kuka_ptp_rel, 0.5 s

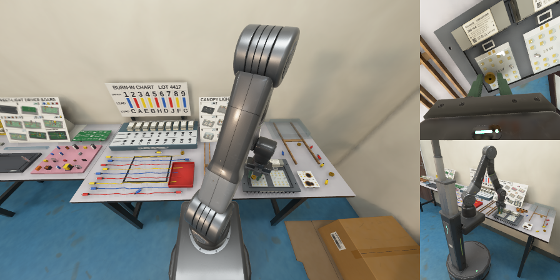R joints 33 35 119 -1 26 168, 293 -230 60, 0 0 -100, -36 -93 0, 32. Torso joints 465. Base. Head 0 45. Camera -88 -1 709, 71 0 -71, 0 -100 0

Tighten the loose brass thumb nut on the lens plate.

PTP_REL {A1 0.31, A2 -0.24, A3 -0.01, A4 0.81, A5 -0.15, A6 -23.67}
GRIP(31.2)
